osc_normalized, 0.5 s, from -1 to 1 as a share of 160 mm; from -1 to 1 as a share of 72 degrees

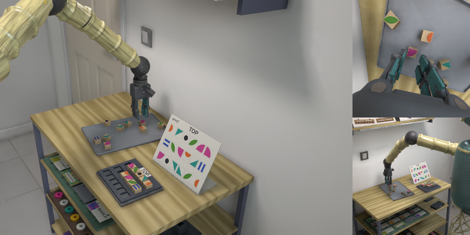R 880 -283 66, 1 0 -100, -81 59 0, 34. Base. Camera -412 -933 825, 83 30 -47, 36 -93 4

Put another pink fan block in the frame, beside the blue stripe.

[0.006, 0.001, -0.026, 0.000, 0.000, 0.000, 0.39, 0.000, 0.000, 0.000]
